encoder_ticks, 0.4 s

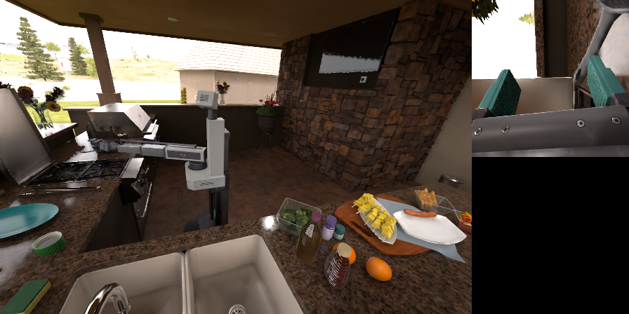R joints 24 185 185 -73 -14 -28, 900 -419 1031, 80 -60 -7, -18 -12 -98, 85. Torso joints 574. Base. Camera 167 1333 1592, -29 -87 -40, -95 30 4
2318,185,185,1215,1889,1728,85,574,0,0,2048

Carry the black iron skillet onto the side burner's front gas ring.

2318,185,185,1159,1892,1783,85,534,0,0,2048
